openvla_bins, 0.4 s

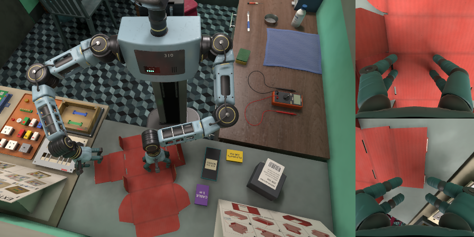R -388 198 1042, 27 41 87, -94 32 14, 40, tips 19 -28 113, 19 28 112, -19 28 113, -19 -28 113. L -93 214 1041, 6 58 81, -97 21 -8, 69, tips 19 43 131, 19 -42 131, -19 -45 131, -19 41 131. Base. Camera 1834, -3 -47 -88

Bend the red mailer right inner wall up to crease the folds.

128 128 128 128 128 128 93 128 128 128 128 128 128 128 128 128 128 128 128 125 122 117 128 128 128 207 128 137 128 128 119 128 128 119 126 128 142 128 128 128 128
